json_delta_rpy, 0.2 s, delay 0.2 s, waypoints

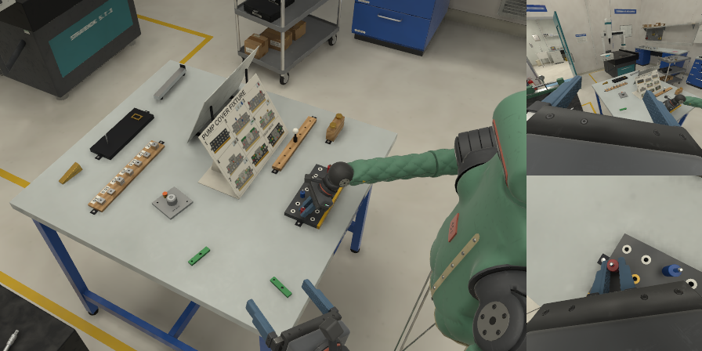R 538 -406 39, 57 23 -79, 37 -93 0, 16. L 526 307 693, 65 -76 -7, -74 -61 -30, 110. Base. Camera 468 743 1491, 12 -66 -74, -99 -15 -3

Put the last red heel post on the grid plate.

{"right": {"position": {"x": 0.0, "y": -0.3, "z": -1.7}, "rotation": {"roll": -0.1, "pitch": 0.2, "yaw": 0.0}, "grip": 0.28}, "left": {"position": {"x": 0.6, "y": -0.8, "z": 0.0}}, "base": {"forward": -0.1, "left": 0.3, "turn_left": 0.0}}
